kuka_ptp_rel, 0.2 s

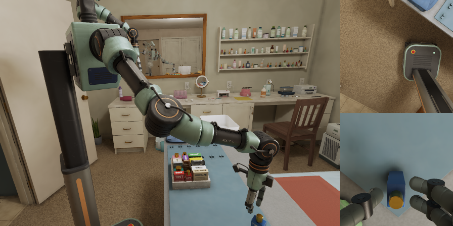R joints 6 49 57 52 -75 -41, 382 -626 129, 0 1 -100, 96 28 0, 29, tips 0 -23 145, 12 23 147, -12 23 146. L joints -3 145 128 -44 56 -65, 375 321 542, 0 0 -100, 0 -100 0, 126, tips 0 75 145, 12 -74 147, -12 -74 147. Torso joints 922. Base. Camera -119 -910 633, 50 81 -30, 85 -53 -3

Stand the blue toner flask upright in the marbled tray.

R: PTP_REL {A1 4.78, A2 -0.68, A3 -7.60, A4 -1.31, A5 1.36, A6 -2.35}
L: PTP_REL {A1 0.14, A2 -0.22, A3 0.09, A4 -0.21, A5 0.13, A6 0.15}
